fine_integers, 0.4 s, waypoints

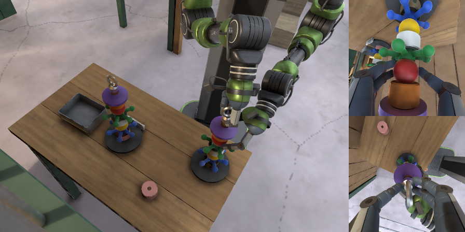R 500 11 311, 0 0 -100, -97 -25 0, 18, tips 0 -17 144, 12 19 146, -12 17 146. L 497 14 197, 45 -69 -56, 84 55 0, 43, tips 0 30 145, 12 -30 146, -12 -31 146. Base. Camera 945 -41 880, -57 -13 -81, -29 96 5
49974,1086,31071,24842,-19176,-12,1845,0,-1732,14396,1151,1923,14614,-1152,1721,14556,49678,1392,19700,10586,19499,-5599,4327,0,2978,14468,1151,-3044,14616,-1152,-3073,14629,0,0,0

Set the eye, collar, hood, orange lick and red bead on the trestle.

49963,1135,31726,24855,-19182,-31,368,0,-772,14034,1151,890,14267,-1151,995,14308,49616,1423,19399,10438,19664,-5587,2869,0,1329,14018,1151,-1593,14316,-1151,-1491,14240,2,2,-1
